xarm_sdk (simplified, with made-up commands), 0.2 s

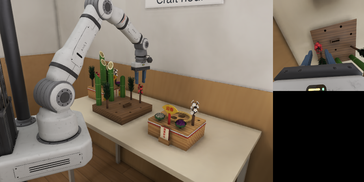R 545 314 185, -1 0 -100, -96 -27 1, 42. Base. Camera 70 -748 507, 37 87 -31, 92 -39 1
arm.set_servo_cartesian([545.1, 313.7, 184.6, 179.3, 0.1, -74.5])
arm.set_gripper_position(328)
base.move(0.0, 0.0, 0.0)

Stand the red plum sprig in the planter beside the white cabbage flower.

arm.set_servo_cartesian([545.4, 312.7, 175.3, 179.2, 0.1, -74.5])
base.move(0.1, 0.0, 0.0)
